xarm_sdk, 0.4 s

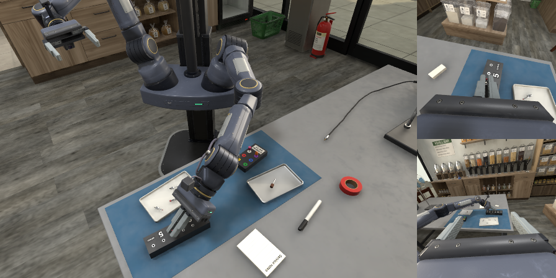R 443 -245 378, 64 74 -22, 75 -66 -3, 110. L 827 94 52, 58 -53 -62, -67 -74 1, 6. Camera 1159 259 701, -73 -12 -68, -12 99 -4
right.set_servo_cartesian([443.2, -245.3, 377.9, -173.4, -77.2, 42.6])
right.set_gripper_position(850)
left.set_servo_cartesian([826.8, 94.4, 51.9, 179.3, -51.8, -41.4])
left.set_gripper_position(44)

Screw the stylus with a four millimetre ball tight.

right.set_servo_cartesian([443.1, -245.2, 377.9, -173.7, -77.3, 42.9])
left.set_servo_cartesian([826.3, 95.1, 51.0, 180.4, -52.0, -46.6])
left.set_gripper_position(160)
